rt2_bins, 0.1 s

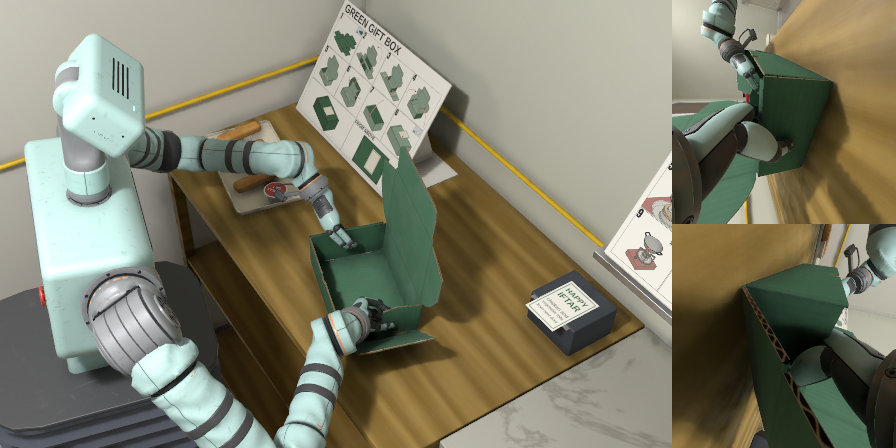R 504 -77 36, 79 -4 -61, 8 100 3, 0, tips 13 34 104, 17 44 105, 3 44 105. L 505 156 43, 58 -10 -81, 10 99 -5, 3, tips 13 -42 101, 18 -57 104, 3 -58 103. Base. Camera 65 -1131 1372, 22 69 -69, 95 -32 -2

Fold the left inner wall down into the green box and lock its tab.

0 128 128 128 128 128 128 254 128 128 128 128 128 128 128 128 128 128 128 128 128 128 128 255 128 129 130 128 127 129 128 128 128 128 128 128
